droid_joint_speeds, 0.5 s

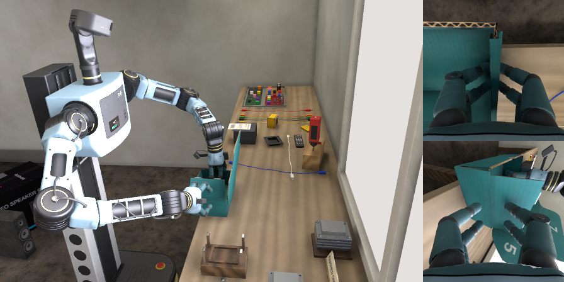R joints 24 64 -50 109 117 -35 -79, 449 -127 93, 27 84 -48, -1 50 87, 37, tips 18 -27 131, 19 26 131, -19 27 131, -19 -27 131. L joints 62 34 -82 97 62 -83 -28, 462 106 29, 7 0 -100, 2 100 0, 3, tips 19 10 126, 19 -9 126, -19 -9 126, -19 10 127. Torso joints 651. Base. Camera 686 -1113 776, -18 89 -42, 98 17 -6

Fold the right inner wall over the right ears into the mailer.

[0.67, -0.42, -0.41, 0.00, -1.03, -0.87, 1.06, 0.64, 0.000, 0.000, 0.000, 0.000, 0.005, 0.001, 0.000, 0.000, 0.000, 0.000, 0.000, 0.000, 0.00, 0.00, 0.00, 0.00, 0.00, 0.00, 0.00, 1.00, 0.000, 0.000, 0.000, 0.000, 0.000, 0.000, 0.000, 0.001, -0.002, 0.000, 0.000, 0.000, 0.000, 0.000, 0.000, 0.000]
